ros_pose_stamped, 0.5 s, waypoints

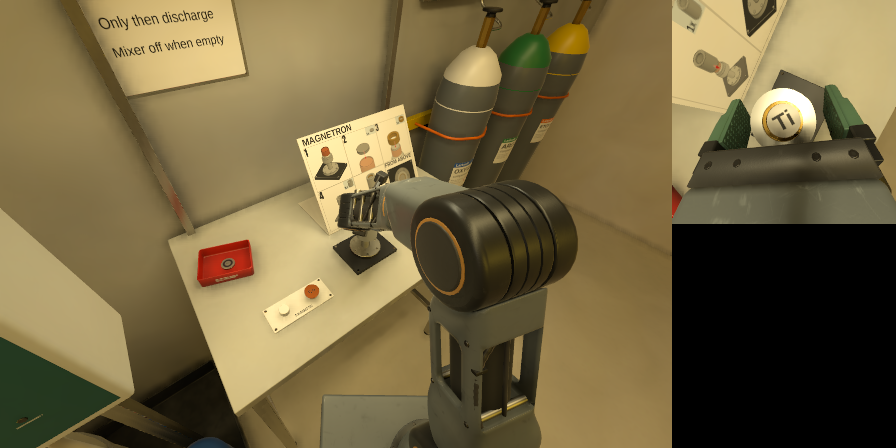R 566 85 125, 66 -25 -71, -35 -94 0, 85. Base. Head 1 44. Camera 22 167 637, 71 1 -70, 1 -100 0
pose: {position: {x: 0.5660, y: 0.0848, z: 0.1248}, orientation: {x: 0.909, y: -0.164, z: 0.376, w: 0.068}}
gripper: {position: 0.0848}
base: {forward: 0.0000, left: 0.0000, turn_left: 0.000}
head: {pan: 0.010, tilt: 0.777}

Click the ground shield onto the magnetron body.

pose: {position: {x: 0.5397, y: 0.0944, z: 0.2029}, orientation: {x: 0.909, y: -0.164, z: 0.376, w: 0.069}}
base: {forward: 0.0006, left: 0.0000, turn_left: 0.001}
